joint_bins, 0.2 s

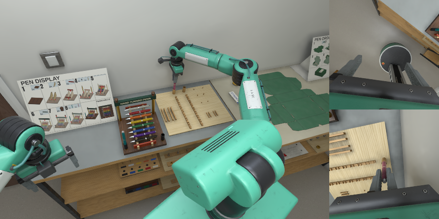R joints 101 47 -110 63 103 -83 -54, 720 -459 126, 0 0 -100, 93 -37 0, 13. L joints 121 62 -91 122 -63 105 -116, 426 282 330, 0 0 -100, 0 -100 0, 110. Torso joints 591. Camera 45 200 915, 50 -44 -75, -63 -78 4

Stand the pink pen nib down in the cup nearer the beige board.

139 129 124 132 132 122 130 20 128 128 128 128 128 128 128 255 128
